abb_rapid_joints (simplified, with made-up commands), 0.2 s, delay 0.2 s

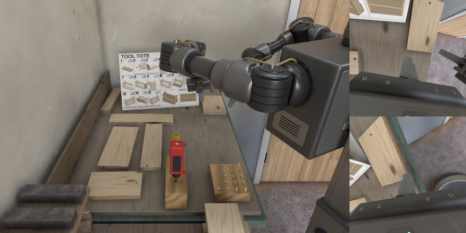R joints 93 7 -120 88 -53 -16 29, 603 -59 74, 36 8 -93, -57 -77 -29, 0. L joints 88 18 -100 73 -60 5 -63, 642 93 124, 14 -31 -94, -50 -84 20, 0. Torso joints 764. Base. Camera -398 754 741, 77 -38 -51, -44 -90 1
T_ROB_R: MoveAbsJ [93.2,6.7,-119.9,87.5,-52.8,-16.0,29.3], v10, fine, tool0;
T_ROB_R: g_MoveTo 0.0;
T_ROB_L: MoveAbsJ [88.3,17.8,-99.6,72.6,-60.3,5.1,-63.2], v10, fine, tool0;
T_ROB_L: g_MoveTo 0.0;
Set_torso [764.1];
Set_base [0.0,0.0,0.0];

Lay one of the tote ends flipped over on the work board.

T_ROB_R: MoveAbsJ [93.2,6.8,-119.9,87.6,-52.8,-16.0,29.3], v10, fine, tool0;
T_ROB_R: g_MoveTo 1.2;
T_ROB_L: MoveAbsJ [82.5,12.9,-98.4,58.6,-56.8,6.1,-57.1], v300, fine, tool0;
